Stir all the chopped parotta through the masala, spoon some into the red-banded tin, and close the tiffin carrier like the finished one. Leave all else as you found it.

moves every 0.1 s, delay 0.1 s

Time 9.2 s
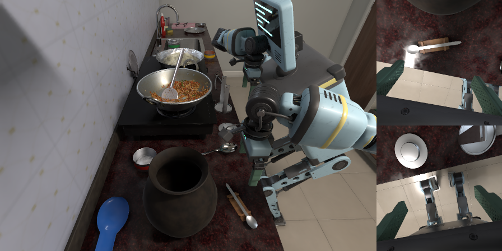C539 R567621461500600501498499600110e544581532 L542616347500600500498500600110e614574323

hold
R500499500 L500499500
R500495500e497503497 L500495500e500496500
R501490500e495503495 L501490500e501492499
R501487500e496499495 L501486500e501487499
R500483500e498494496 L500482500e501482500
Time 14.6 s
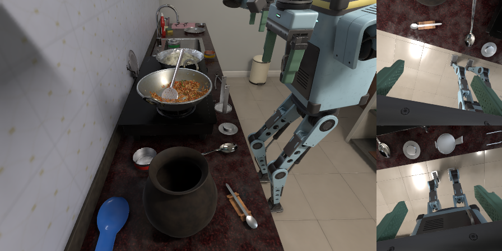C539 R569554481500600501491499600110e554532549 L551550366500600500492500600110e628500355

B495465513
B495464513
B495463514
B495462514
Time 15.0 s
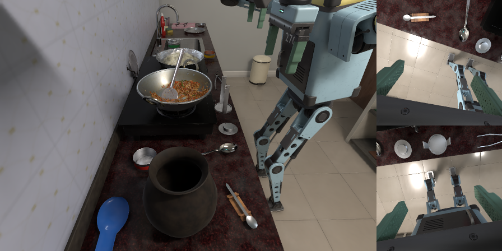C539 R570554494500600501487499599110e553532561 L557550378500600500488500599110e634500370

B495461514
B495460514
B495461514
B495461515
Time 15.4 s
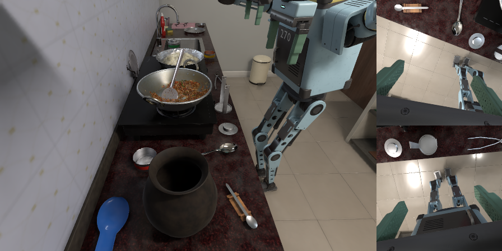C539 R570554508500600501483499599110e550532574 L562550391500600500484500599110e639500387

B495462514
B495463514
B495464513
B495465513
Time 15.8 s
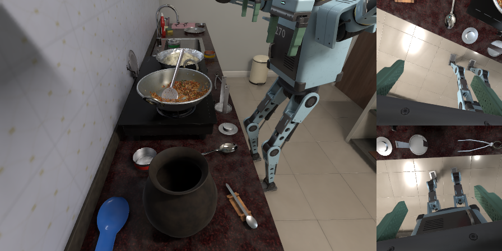C539 R570554522499600501479499598110e547532587 L567549405500600500480500598110e644500404

B495465512
B496467512
B496469512
B496471511
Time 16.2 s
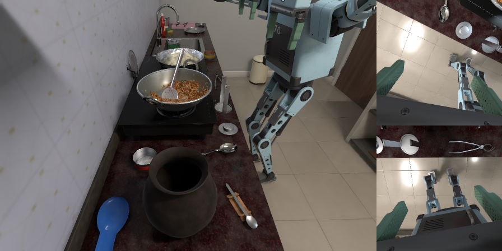C539 R569554535499600501475499597110e544532599 L571549418500600500476500597110e648500419

B496473510
B496475509
B497478508
B498481507
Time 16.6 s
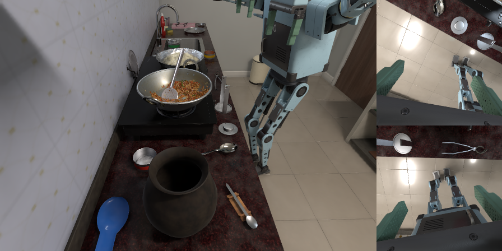C539 R568554544499600501472499596110e541532608 L573549428500600500473500596110e651500432

B498483506
B498486505
B498489504
B498491503
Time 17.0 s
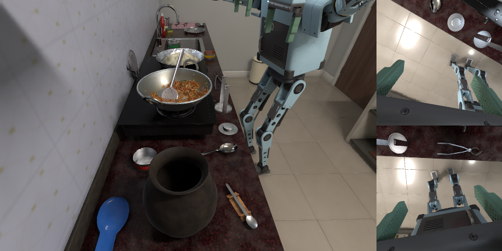C539 R567554551499600501470499595110e539532613 L575549434500600500471500596110e652500440

B499494502
hold
hold
hold
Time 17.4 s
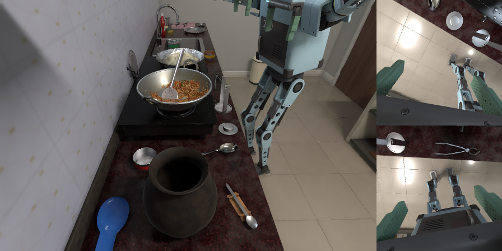C539 R567554553499600500469499595110e538532615 L575549437500600500470500595110e652499442

hold
hold
hold
hold
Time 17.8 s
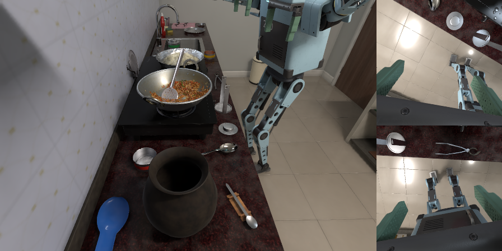C539 R567554553499600501469499595110e538532615 L575549436500600500470500595110e652499442

hold
hold
hold
L501499499499500500500
L503499497498499500500
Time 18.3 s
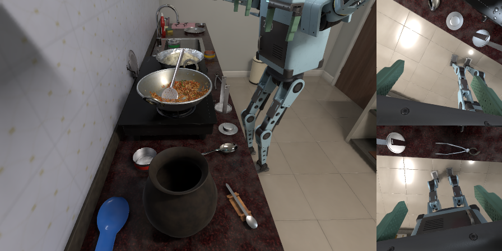C539 R567554553499600501469499595110e538532615 L575549436500600500470500595110e652499442

L505499495498499500500
L505499494497499501500
L506499493496499501500
L508499492496498500500
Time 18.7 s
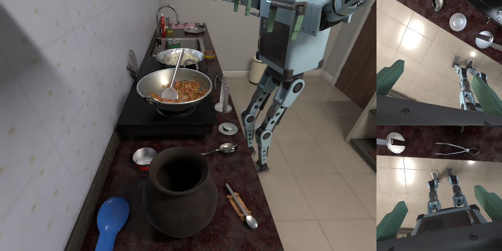C539 R567554553499600501469499595110e538532615 L577549434499600496469503595110e654500442

L509498491495498501500
L510498490494498501500
L511497489494498501500
L511497488493498501500
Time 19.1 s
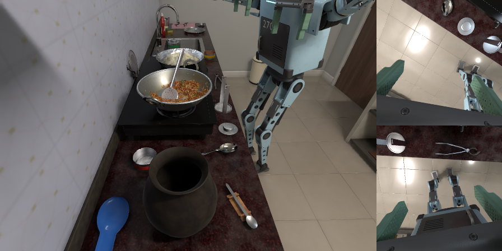C539 R567554553499600501469499595110e538532615 L581548430498599489466510594110e659500442

L512498487492498501500
L513497487492497502500
L513497487492497503500
L514497486491498503500
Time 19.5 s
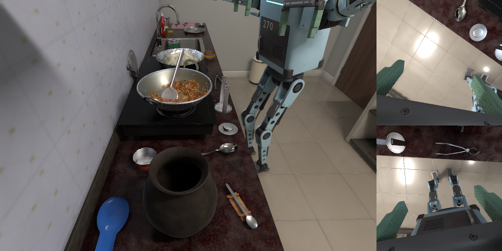C539 R567554553499600501469499595110e538532615 L586547425496597477462520590110e665501442

L514497486490497503500
L513496486490497503500
L513496487490498503500
L512496488489498504500
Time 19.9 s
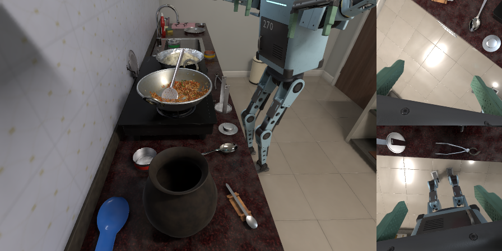C539 R567554553499600501469499595110e538532615 L593545418493593463457531585110e673504441

L512495488489497505500
L511495489489498506500e517513498
L509495490488499506500e517515497
L507494492488499507500e516515497
